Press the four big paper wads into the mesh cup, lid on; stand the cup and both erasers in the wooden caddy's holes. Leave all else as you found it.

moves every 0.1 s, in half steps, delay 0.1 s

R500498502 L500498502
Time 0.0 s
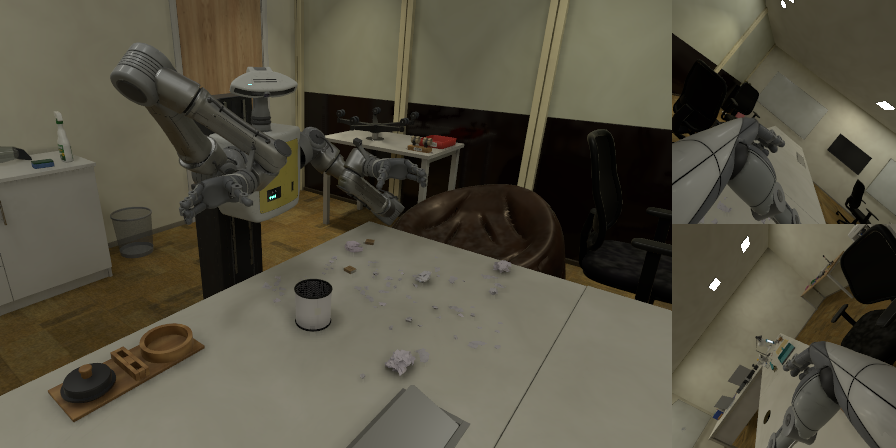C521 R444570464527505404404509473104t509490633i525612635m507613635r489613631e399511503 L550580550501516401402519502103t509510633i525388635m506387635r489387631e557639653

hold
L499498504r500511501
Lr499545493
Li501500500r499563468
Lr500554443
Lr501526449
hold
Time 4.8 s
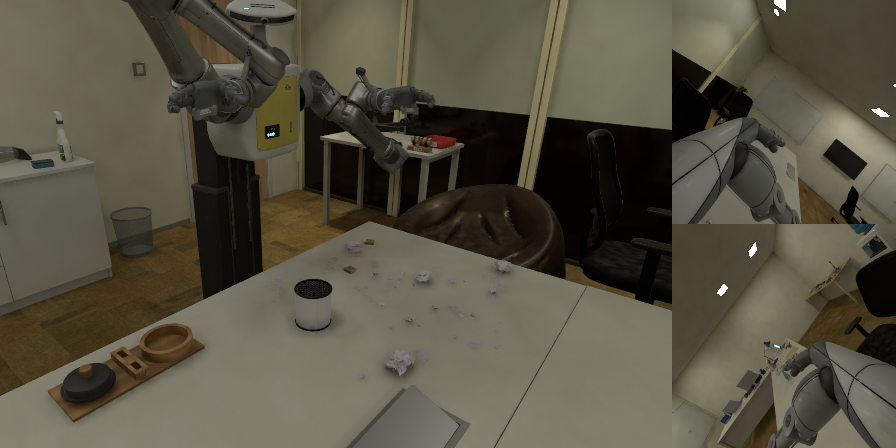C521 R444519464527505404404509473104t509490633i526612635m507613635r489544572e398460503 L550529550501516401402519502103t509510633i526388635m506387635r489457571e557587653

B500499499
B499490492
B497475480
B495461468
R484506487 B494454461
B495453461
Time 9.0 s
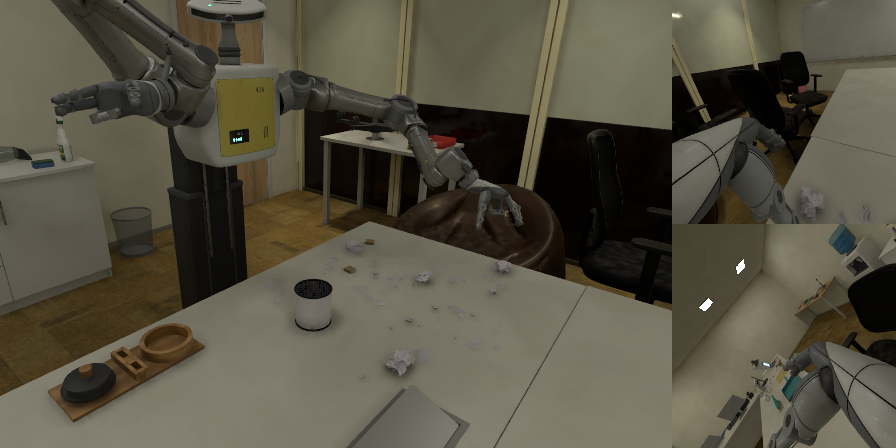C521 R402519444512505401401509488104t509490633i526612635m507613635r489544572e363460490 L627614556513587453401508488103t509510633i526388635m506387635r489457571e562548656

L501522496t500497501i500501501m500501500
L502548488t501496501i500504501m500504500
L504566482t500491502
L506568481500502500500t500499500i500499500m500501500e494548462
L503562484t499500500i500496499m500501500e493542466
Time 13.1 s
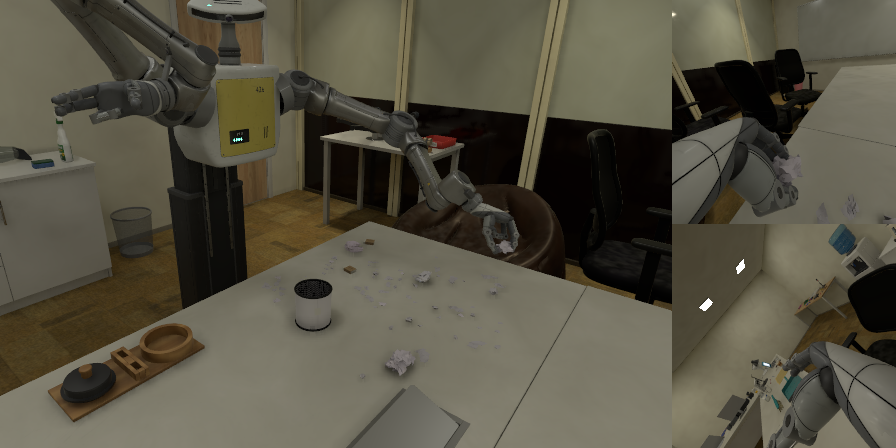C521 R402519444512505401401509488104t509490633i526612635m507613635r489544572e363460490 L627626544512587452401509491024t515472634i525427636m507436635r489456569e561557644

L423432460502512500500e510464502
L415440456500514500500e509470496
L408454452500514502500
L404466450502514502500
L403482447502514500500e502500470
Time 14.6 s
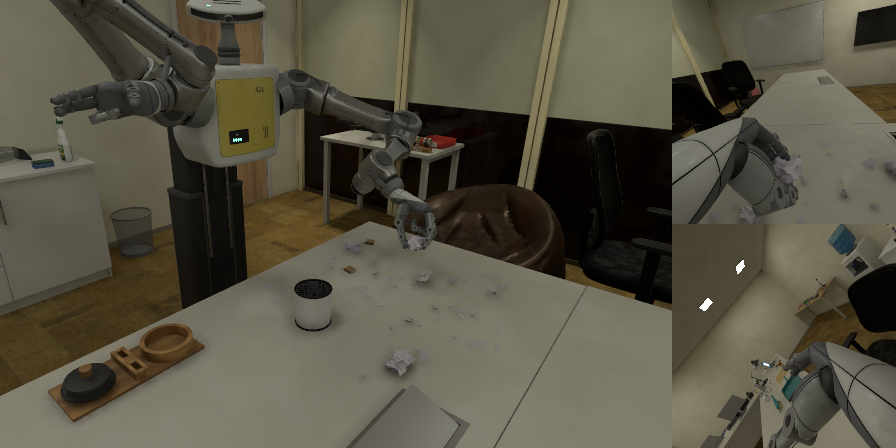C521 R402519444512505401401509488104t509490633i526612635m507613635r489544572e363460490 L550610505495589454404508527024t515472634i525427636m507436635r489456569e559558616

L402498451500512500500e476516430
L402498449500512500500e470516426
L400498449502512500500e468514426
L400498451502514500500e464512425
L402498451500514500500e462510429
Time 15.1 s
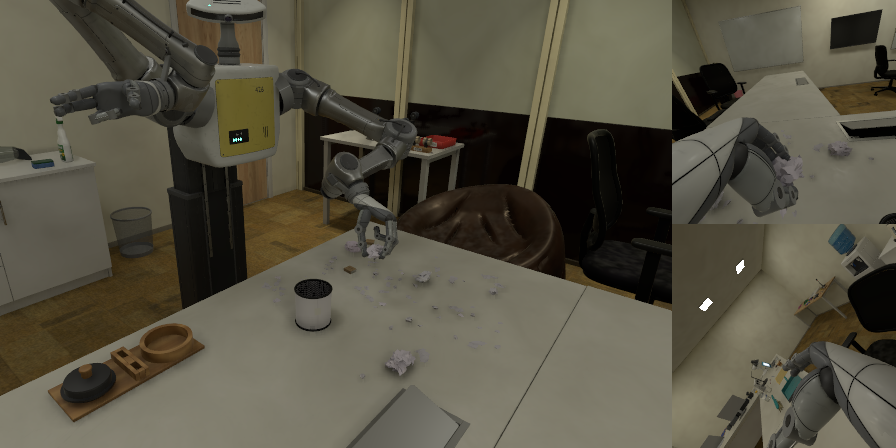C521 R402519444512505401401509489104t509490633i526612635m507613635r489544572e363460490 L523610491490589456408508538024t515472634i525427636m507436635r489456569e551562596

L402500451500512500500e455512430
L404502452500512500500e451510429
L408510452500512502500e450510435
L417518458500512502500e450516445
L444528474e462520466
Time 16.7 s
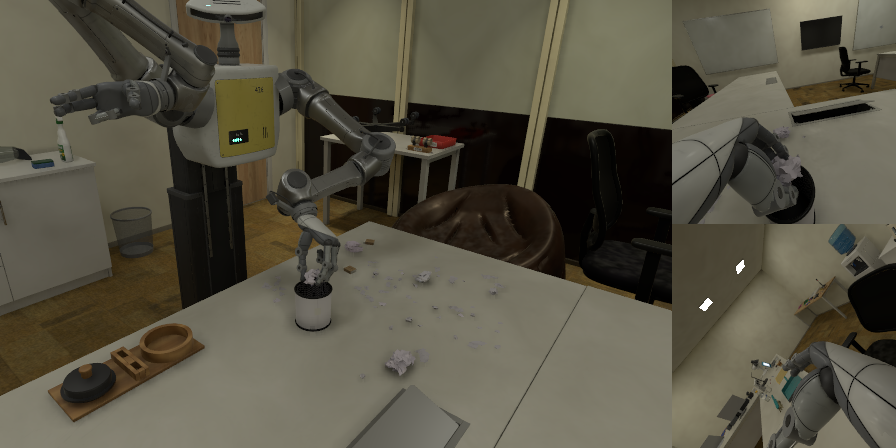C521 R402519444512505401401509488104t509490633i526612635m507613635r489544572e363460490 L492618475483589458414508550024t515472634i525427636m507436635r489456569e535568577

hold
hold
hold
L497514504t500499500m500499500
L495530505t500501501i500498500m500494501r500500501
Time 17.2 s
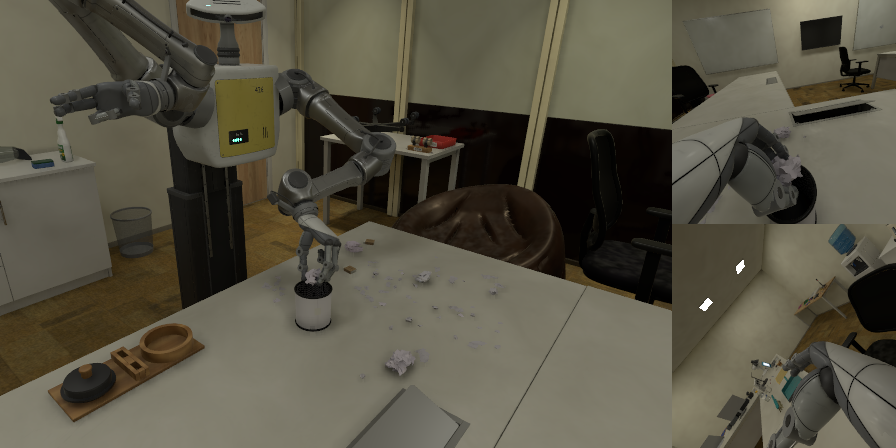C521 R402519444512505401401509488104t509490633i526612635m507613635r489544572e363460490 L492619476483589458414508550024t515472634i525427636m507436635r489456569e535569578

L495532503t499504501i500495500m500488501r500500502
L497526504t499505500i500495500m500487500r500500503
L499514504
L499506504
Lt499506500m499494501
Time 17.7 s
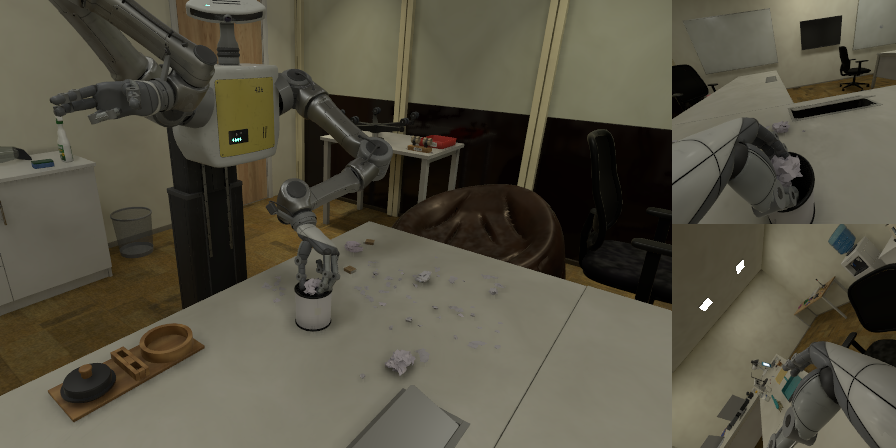C521 R401519444512505401401509488104t509490633i526612635m507613635r489544572e363460490 L491624476484589458414508550032t515473633i525422636m508425634r489456572e533572579

L502502502t499507501m499494502
L502480502t499508501m499493502e507484495
L500456502t499508501m499492502e512472492
L500444502t499504500m500497500e512470492
L499450504t500499500m500502500e509474494
L499470504t500497500m500503499
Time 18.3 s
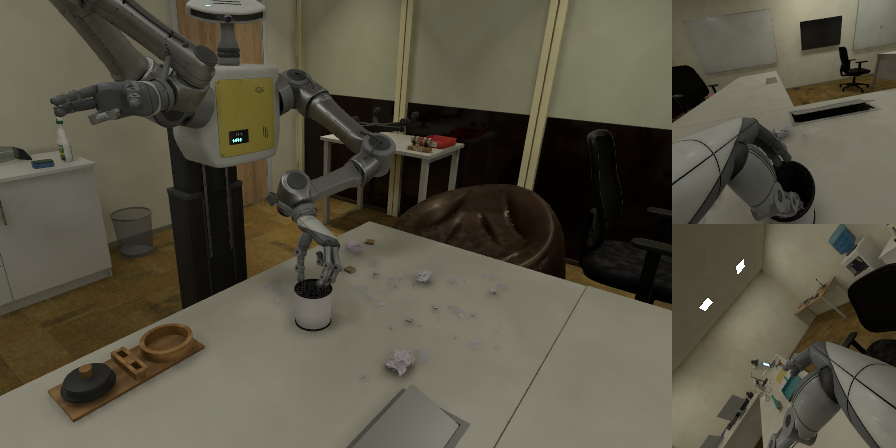C521 R402519444512505401401509488104t509490633i526612635m507613635r489544572e363460490 L492617476483589458414508550044t514480634i525422636m506418636r489456572e535568577

hold
hold
hold
hold
L500496502
L498496502
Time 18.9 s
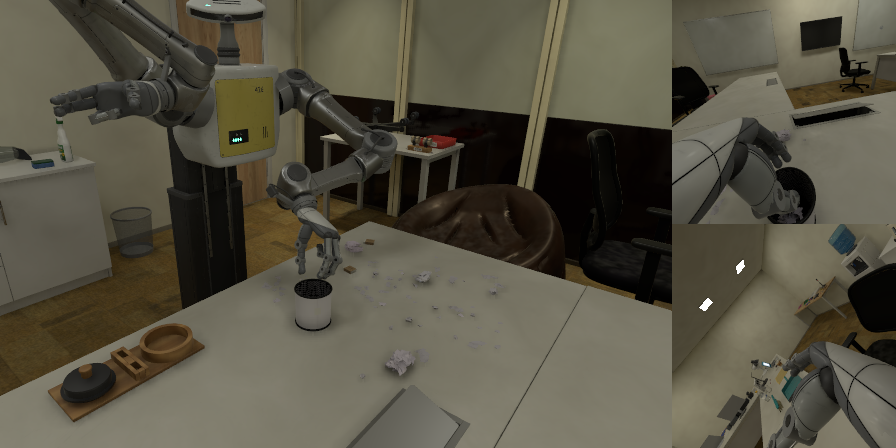C521 R402519444512505401401509488104t509490633i526612635m507613635r489544572e363459490 L491614476483589458414508550039t514477634i525422636m506421635r489456572e536566577

L498496502
hold
hold
hold
L521500519498498500500t499503500i500496500m500497500
L543504537500496500500t499507500i500493500m500493500
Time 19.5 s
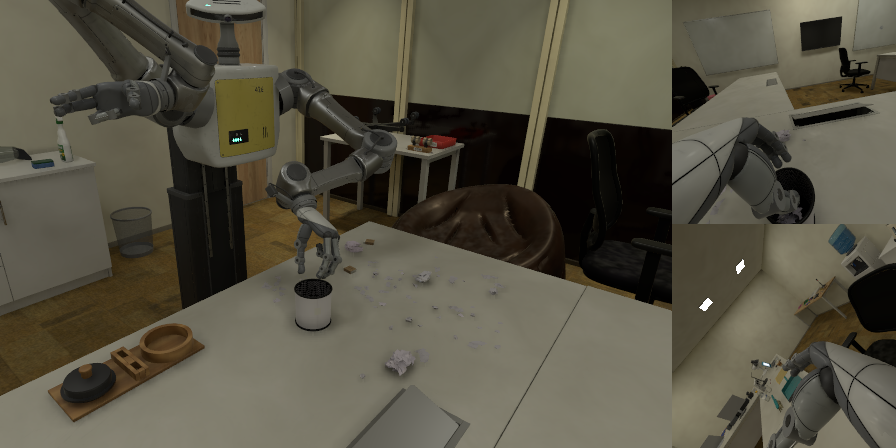C521 R402519444512505401401509488104t509490633i526612635m507613635r489544572e363459490 L491613476483589458414508550040t514477634i525422636m506421635r489456572e537566578

L564508556500492500500t498510500i500490500m500490501e542500556
L576510567500490500500t498511500i500489500m500489501e548496567
L584510570500490500500t498511500i500489500m500489500e548498575
L583510572502490500500t498511500i500489500m500489500e545498579
L585510573502490500500t498511499i500489499m500489499e540496582
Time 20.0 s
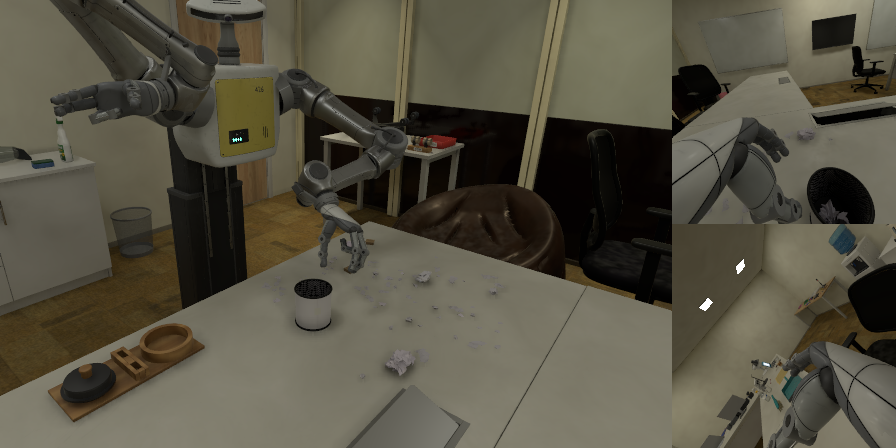C521 R402519444512505401401509488104t509490633i526612635m507613635r489544572e363460490 L511616491487589457410508543069t512492634i525406636m507406636r489456572e549566597

L586510571500490498500t499510500i500491500m500491500e536492583
L586512571500490498500i500494500e532490582
L583510572502490500500t500503500e528488583
L583510572502490500500e524486582
L585510573500490500500e520484582
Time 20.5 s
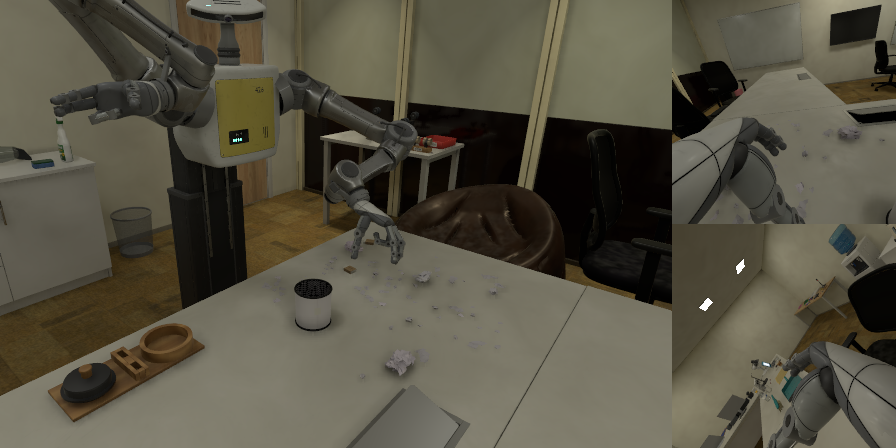C521 R402519444512505401401509488104t509490633i526612635m507613635r489544572e363460490 L532619508491590457407508536092t510503634i526395636m507395636r489456572e557564615

L585512573500488500500e516484581
L586510571500488500500e513480578
L584510570500490500500e507480573
L582514568500490498500e504482568
L573530552502490498500
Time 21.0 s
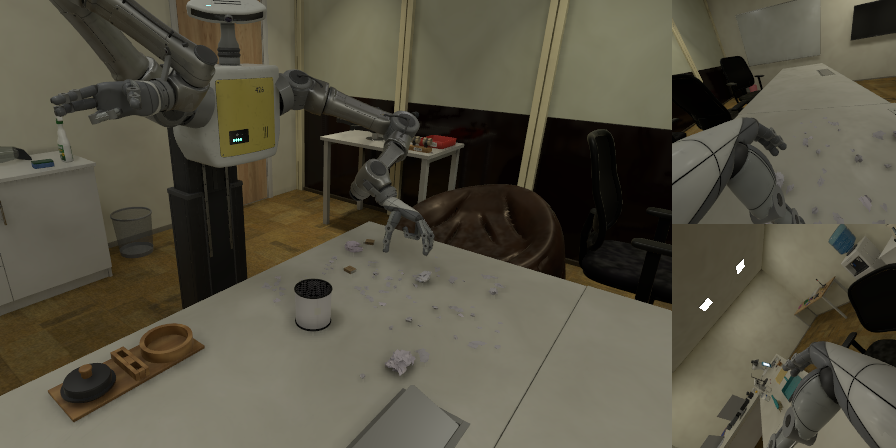C521 R402519444512505401401509488104t509490633i526612635m507613635r489544572e363460490 L556622526495590456404507526091t510503634i526395636m507395636r489456572e561559637

L557546530502492500500
L533548507
L510542492
L500524492
hold
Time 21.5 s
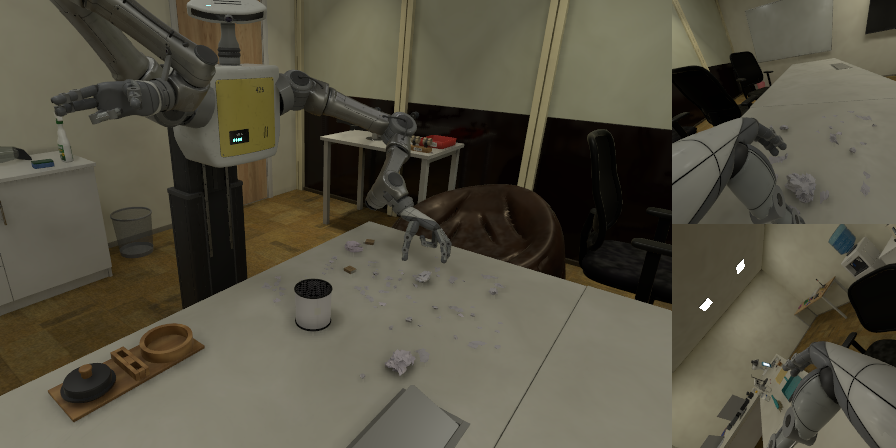C521 R402519444512505401401509488104t509490633i526612635m507613635r489544572e363460490 L569633532497590457403507522091t510503634i526395636m507395636r489456572e559564642

hold
hold
hold
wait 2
L498498500
L498500500
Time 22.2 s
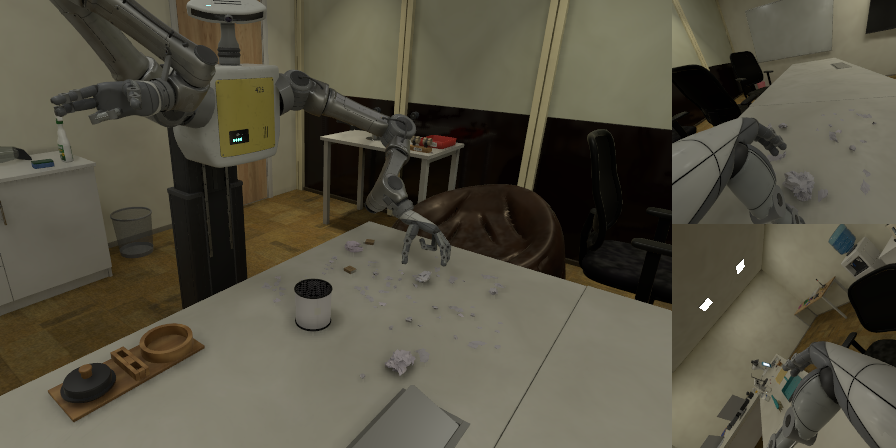C521 R402519444512505401401509488104t509490633i526612635m507613635r489544572e363460490 L569634532497590457403507521091t510503634i526395636m507395636r489456572e559564642

hold
hold
hold
L500518492t500498500i500503500m500503500e497510485
L500538482t501494500i500506500m500506500e491524474
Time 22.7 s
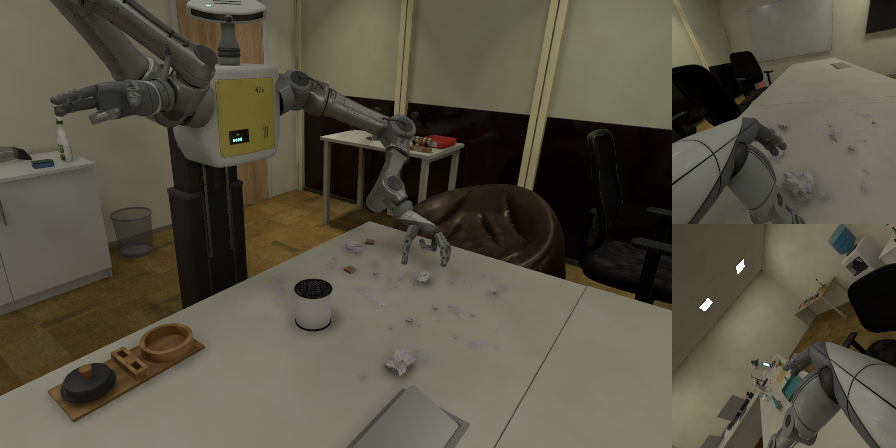C521 R402519444512505401401509488104t509490633i526612635m507613635r489544572e363460490 L569635531497590457403507521091t510503634i525395636m507396636r489456572e559565641

L498542479t501491500i500509500m500509500e490528471
L497534483t502490500i500510500m500511500e490524480
L498518491t502490500i500511500m500511500e493516486
L498504500t502490500i500511500m500511500e497506493
Lt502490500i500511500m500511500
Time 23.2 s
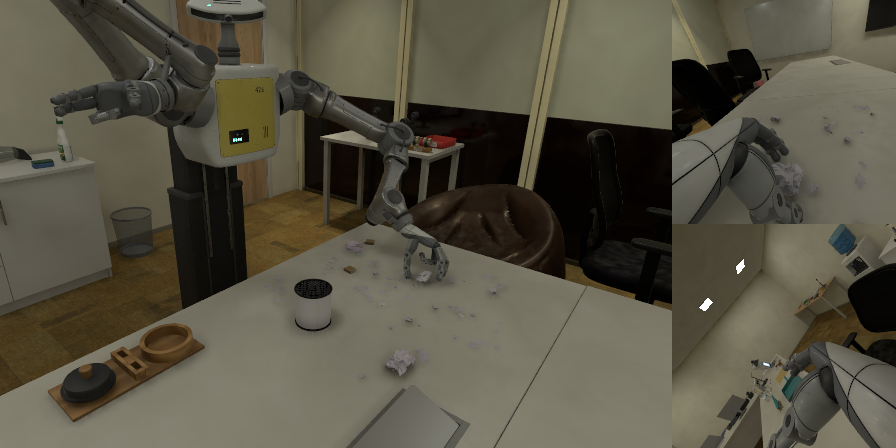C521 R402519444512505401401509488104t509490633i526612635m507613635r489544572e363460490 L568643527497590457403507521061t512489634i525411636m507411636r489456572e557569637

Lt502490500i500511500m500511500
Lt502490500i500511500m500511500
Lt502491500i500511500m500511500
Lt502491500i500511500m500511500
Lt502490500i500506499m500506499
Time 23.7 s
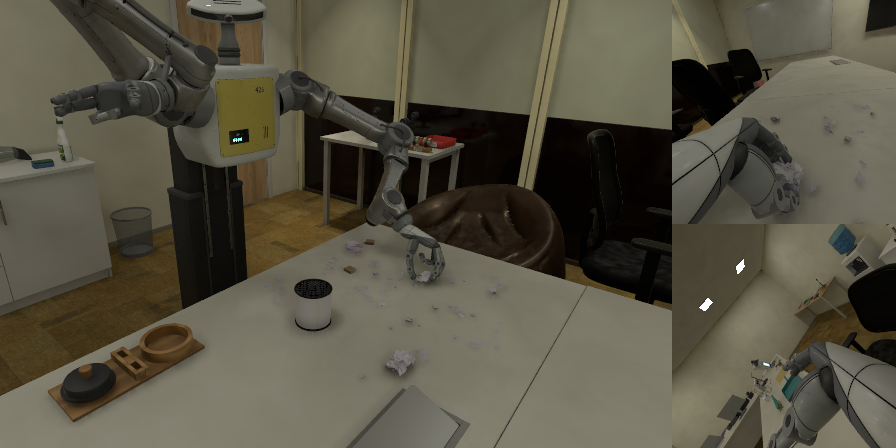C521 R402519444512505401401509488104t509490633i526612635m507613635r489544572e363460490 L568643527497590457403507521029t514475634i526428636m507429636r489456572e557569637

Lt500500499m500502499
L500494502t500500499i500502499m500502499r500500498
L500476502i500503500
L500456502t500499500r500500498
L500450502r500500498
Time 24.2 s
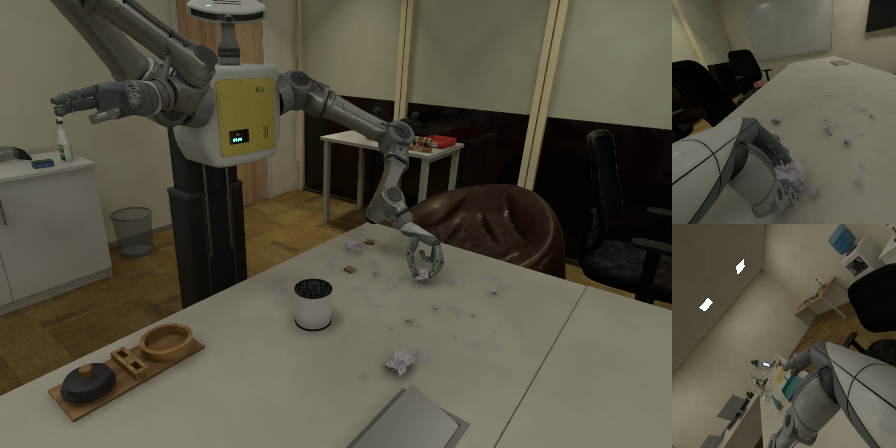C521 R402519444512505401401509488104t509490633i526612635m507613635r489544572e363460490 L568638527497590457403507521023t515473633i526433635m506433635r489456570e558567638

L500456502e512472500
L498472500e509478496
hold
hold
hold
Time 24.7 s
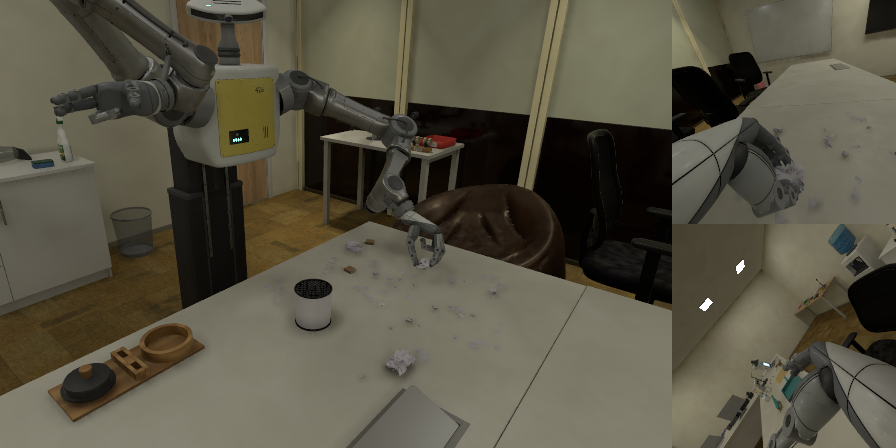C521 R402519444512505401401509488104t509490633i526612635m507613635r489544572e363460490 L568632527497590457403507521023t515473634i526433635m506433635r489456568e560563638

L489480496
L473460484500504500500
L452448468500506500500
L434446456500508500500e505484454
L425444450498510500500e503484445
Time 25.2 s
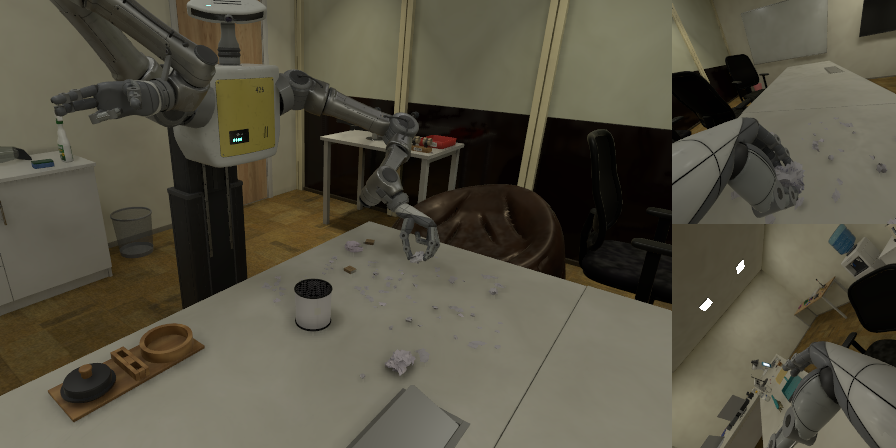C521 R402519444512505401401509488104t509490633i526612635m507613635r489544572e363460490 L559623521496590457403507525023t515473634i526433635m506433635r489456568e561560632

L423444447498510500500e500486441
L419450447500510500500e496490432
L417460446500512500500e492496431
L416470442500512500500e485502425
L414480442500510502500e479506422
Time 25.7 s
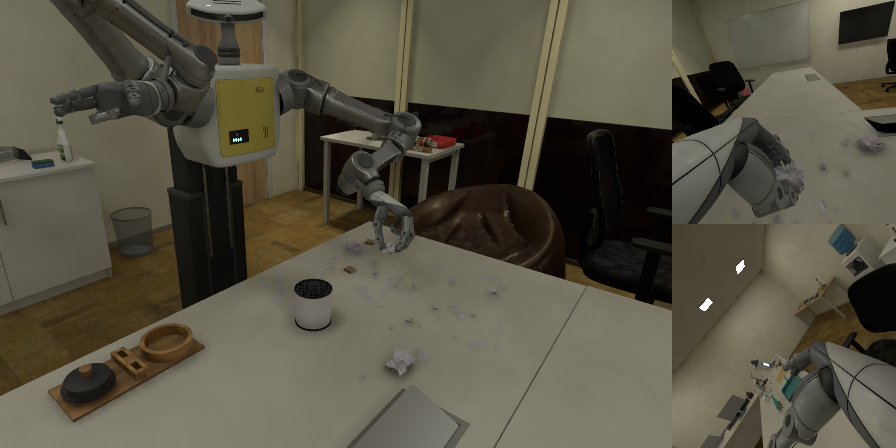C521 R402519444512505401401509488104t509490633i526612635m507613635r489544572e363460490 L537611506492590457406508535023t515473634i526433635m506433635r489456568e559558614

L412490441498510502500e473512421
L410496441498510500500e467514420
L412498441500510500500e461516421
L412500441500510500500e457514422
L412502441498510500500e454514425
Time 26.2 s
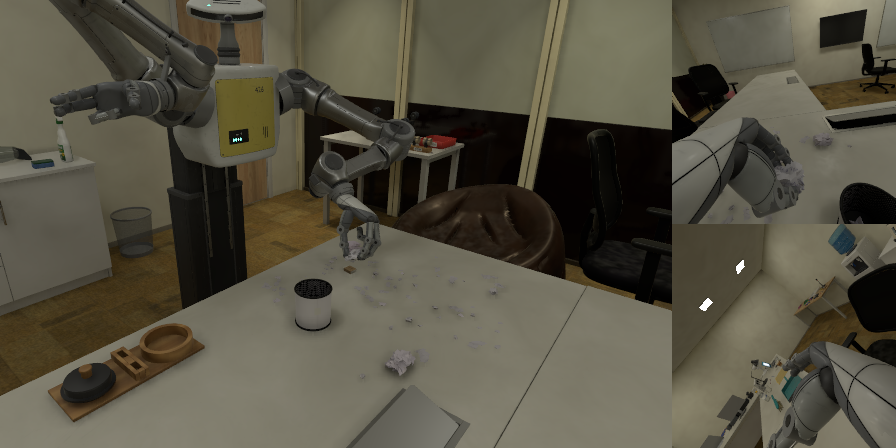C521 R402519444512505401401509488104t509490633i526612635m507613635r489544572e363460490 L512611490487590458410508543023t515473634i526433635m506433635r489456568e549562593

L412504443498510500500e451512429
L417508446498510502500e450512435
L426516452498510502500e452514445
L453528470e464518466
L480532490
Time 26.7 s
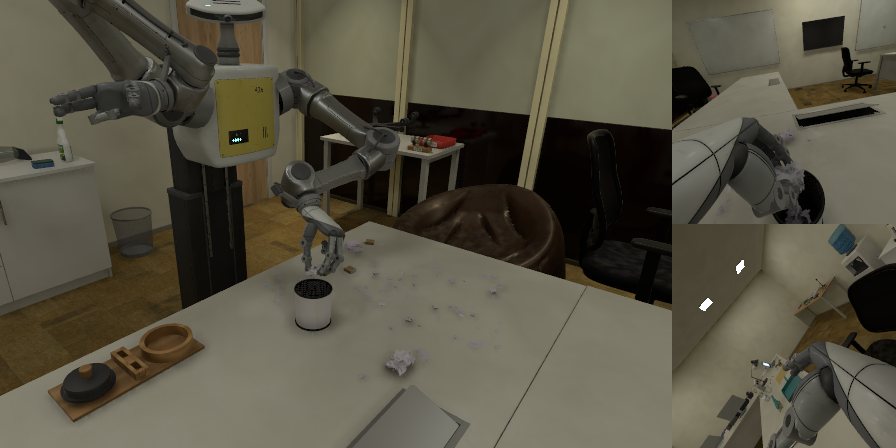C521 R402519444512506401401509488104t509490633i526612635m507613635r489544572e363460490 L492615476484589458414508550023t515473634i526433635m507433635r489456568e536565577

L496522501
hold
hold
hold
hold
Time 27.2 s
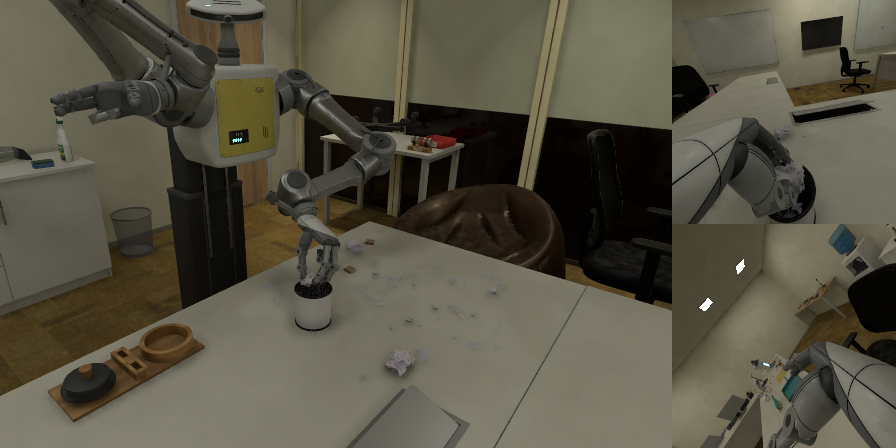C521 R402519444512505401401509488104t509490633i526612635m507613635r489544572e363460490 L492618476483589458414508550023t515473634i526433635m507433635r489456568e535567577

hold
hold
L501498504
hold
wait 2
L500514502i500499500
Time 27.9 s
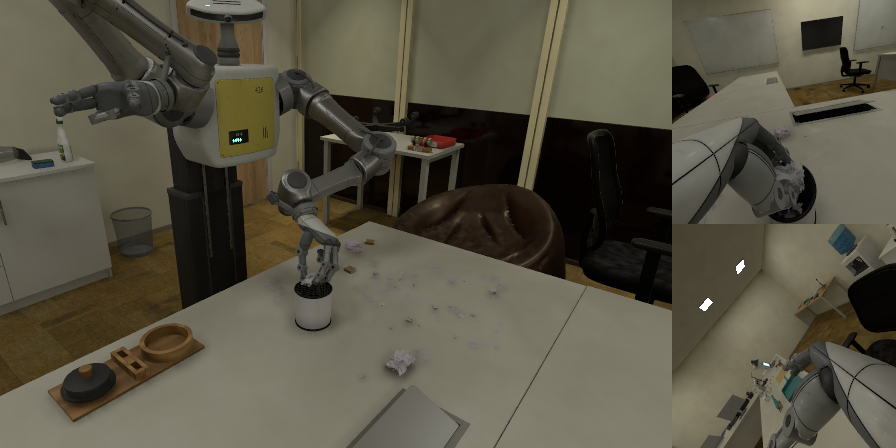C521 R402519444512505401401509488104t509490633i526612635m507613635r489544572e363460490 L492618476483589458414508550023t515473634i526433635m507433635r489456568e535567577

L498530502500502500500t500501500i500495500m500495500r500500501
L498532502t499503500i500490500m500491500r500500503
L499524504t499504500i500490500m500490500
L501512504
Lm500494501
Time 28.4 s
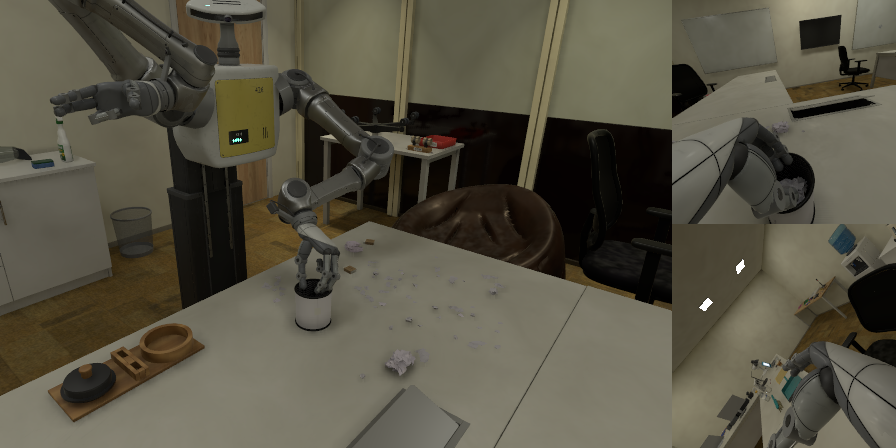C521 R402519444512505401401509488104t509490633i526612635m507613635r489544572e363460490 L491624476483589458414508551032t515473633i526424635m507427634r489456571e534571578

L502506502t499505501m500493502
L502502502500500500500t499506501m500493502e501494496
L502480502t499507501m500492502e505484495
L502458502t499508501m500493502e509474494
L500444502t499504501m500498501
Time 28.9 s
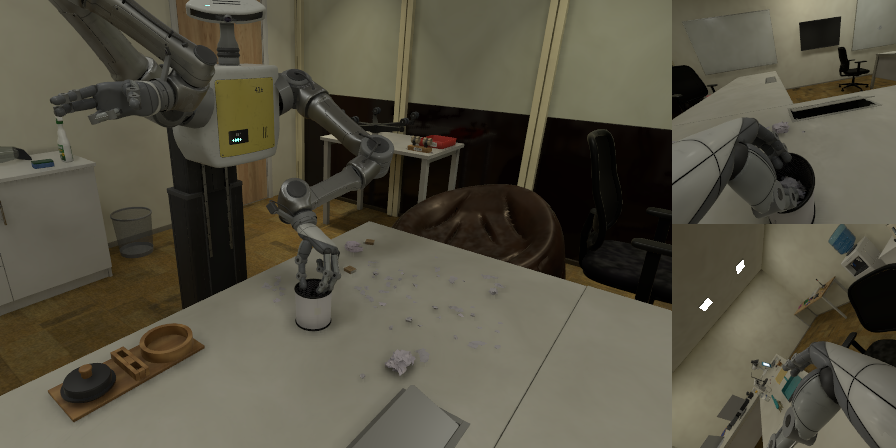C521 R402519444512505401401509488104t509490633i526612635m507613635r489544572e363459490 L492622476484589458414508551040t514477634i526422635m507420636r489456571e535568578

L497450504t500499500m500502499
L499470504m500503499
L500488502
Lt500498500
L500498502m500501500
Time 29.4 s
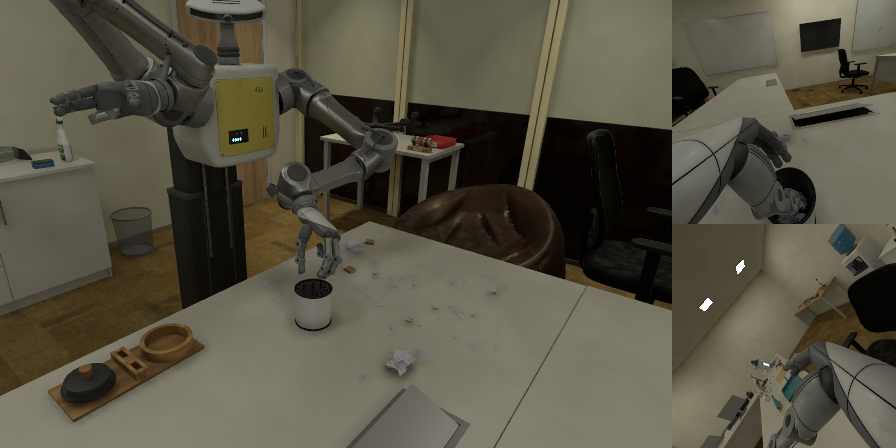C521 R402519444512505401401509488104t509490633i526612635m507613635r489544572e363459490 L491614476483589458414508551040t514478634i526422635m507421635r489456571e536565577

L503498505
L521496515500496500500
L543494529500492500500e523496525
L565490542500488500500e537490540
L581488551500486500500e542488552
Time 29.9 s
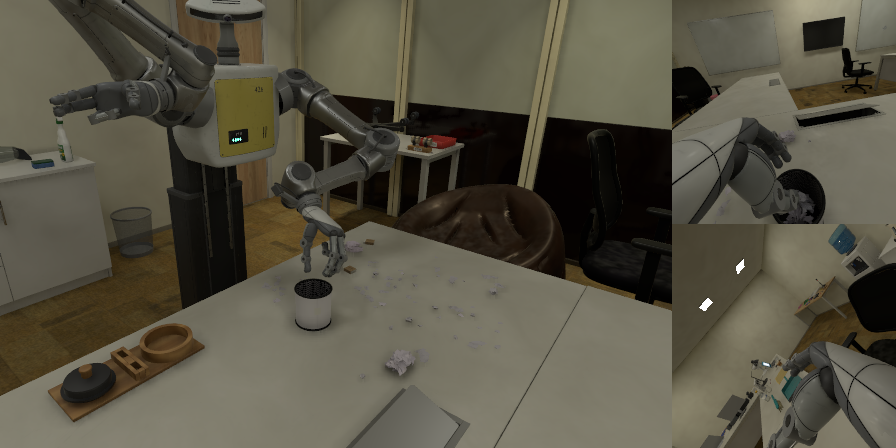C521 R402519444512505401401509488104t509490633i526612635m507613635r489544572e363459490 L498613480485589457412508547038t514477634i526422635m507422635r489456571e541564583

L589488555500484500500e543488558
L591488555502484500500e540490561
L589488555502484500500e539486561
L591488555500482498500e536484563
L591488555500482498500e532484562
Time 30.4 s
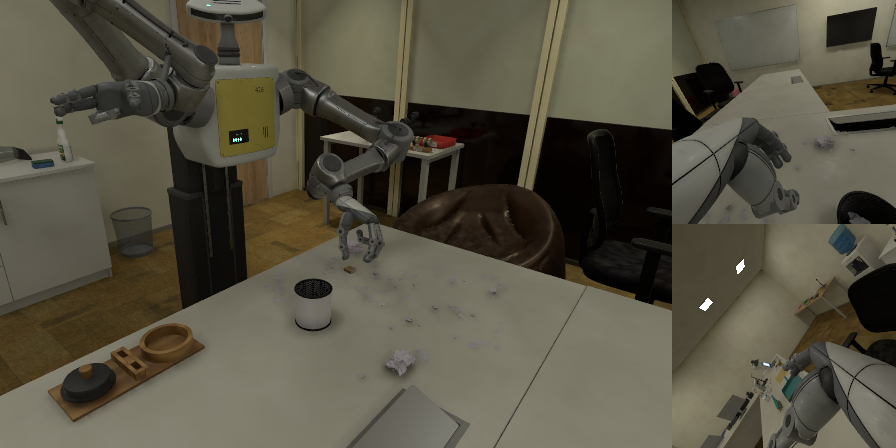C521 R402519444512505401401509488104t509490633i526612635m507613635r489544572e363460490 L522610493491589456406508534038t514477634i526422635m507422635r489456571e553561600

L589488555500484500500e530484563
L591490555500484500500e528482565
L590490557502484500500e524482564
L590488557502484500500e520480561
L589486555500482498500e517480557
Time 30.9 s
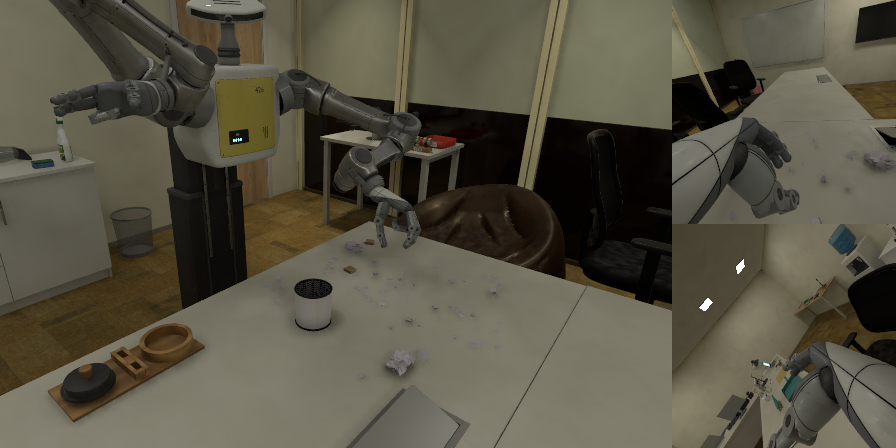C521 R402519444512505401401509488104t509490633i526612635m507613635r489544572e363460490 L545608506497590456402507521038t514477634i526422635m507422635r489456571e559557614

L587488553500484498500e514480552
L580490549500486500500e510484549
L563492540500488500500e507486536
L543494529500490500500e504490521
L521496515
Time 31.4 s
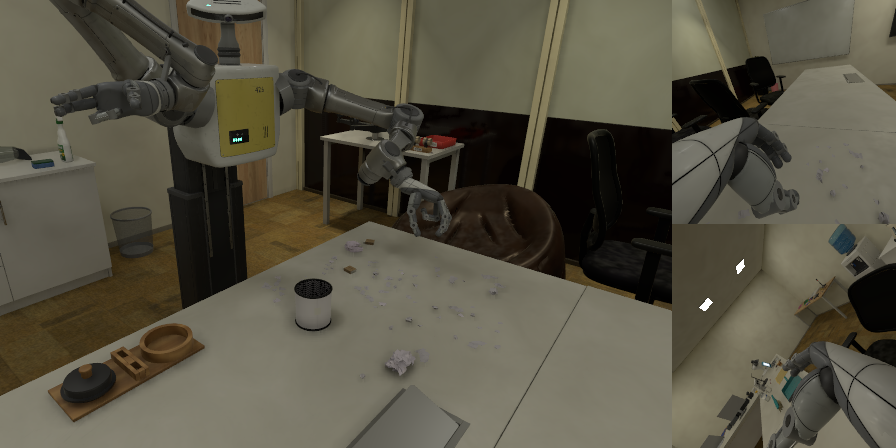C521 R402519444512505401401509488104t509490633i526612635m507613635r489544572e363460490 L568605519504590456400508507038t514477634i526422635m507422635r489456571e563551629

L505498505
L500496502500500498500
hold
hold
R498502502502500498500
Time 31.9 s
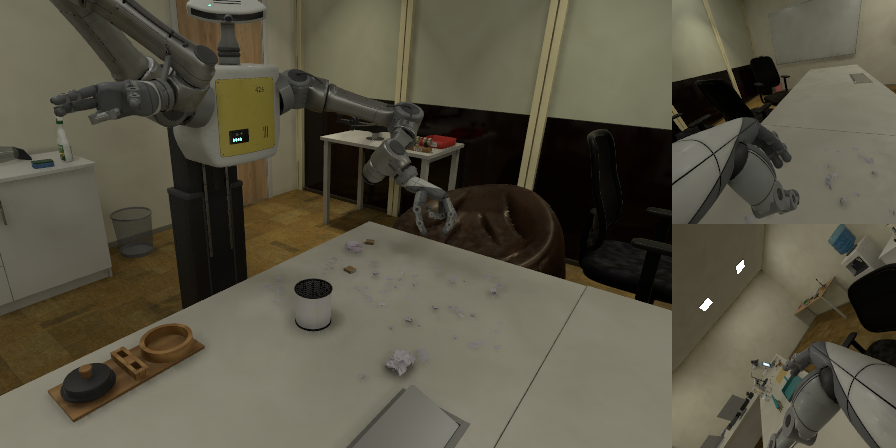C521 R402519444512505401401509488104t509490633i526612635m507613635r489544572e363460490 L570605520505590456400508505038t514477634i526422635m507422635r489456571e563551629

R498512500506500493500
R496526497513502488500e491512492
R497542495520502482500e486516489
R501558496526502473500e477524483
R506574499534502466500e470534477
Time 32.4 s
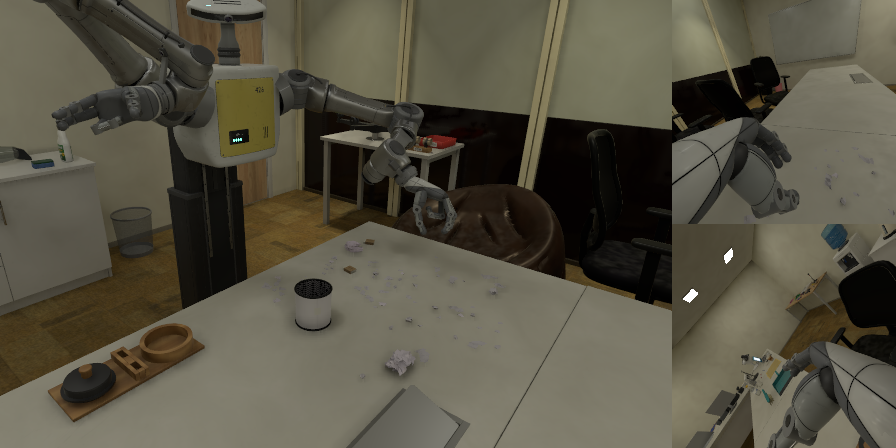C521 R402527443512515402403521491104t509490633i526612635m507613635r489544572e359464487 L570605520505590456400508505038t514477634i526422635m507422635r489456571e563551629

R513586505541504459500e464542476
R524594511545506450500e459552473
R541600521551508441500e455562468
R561602533557510432500e456572466
R583596544560512425500e456584464
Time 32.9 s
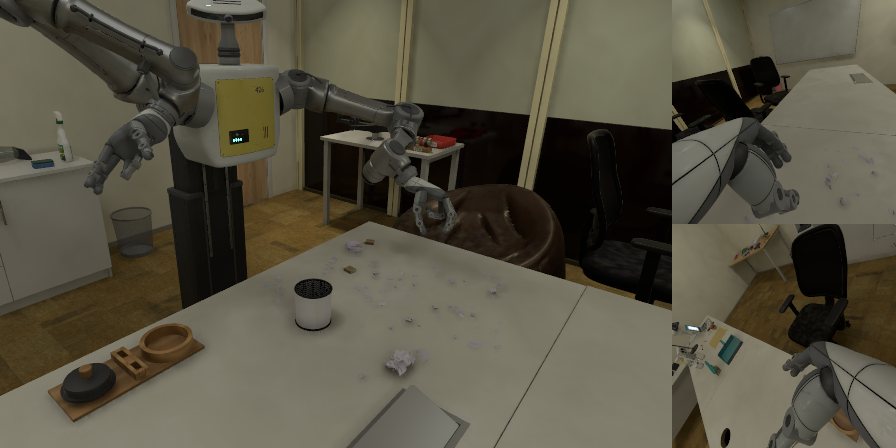C521 R409553446520545413423562514104t509490633i526612635m506613635r489544572e348478480 L570605520505590456400508505038t514477634i526422635m507422635r489456571e563551629

R604580552564516417500e459596463 L500500502
R625556556568520410500e463604464
R644528556571526404500e471616461
R655498548575532401500e483628462
R657464530578538400500e493632466
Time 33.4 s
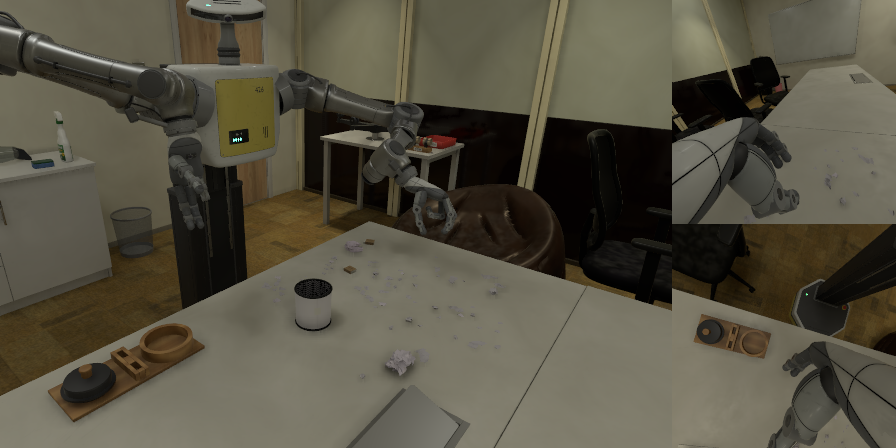C521 R438570459547561436485577562104t509490633i526612635m506613635r489544572e340499472 L570605520505590456400508505038t514477634i526422635m507422635r489456571e563551629

R654436505580542400500e509640467
R644418476585548403500e521644470
R625414446589554406500e536646475
R605422417591558413500e549652481
R584442391594562421500e560650488
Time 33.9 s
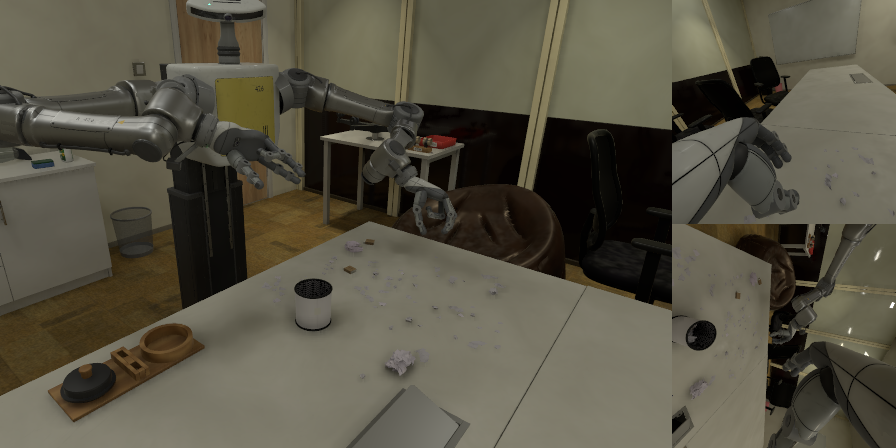C521 R481551453573547451562482576104t509490633i526612635m506613635r489544572e346540463 L570605520505590456400508505038t514477634i526422635m507422635r489456571e563551629

R568474375596564430500e573642494
R559516373596564440500e586636501
R553562382595562454500e594628509
R551598400593562464500e603616515
R551626429591560474500e610600521
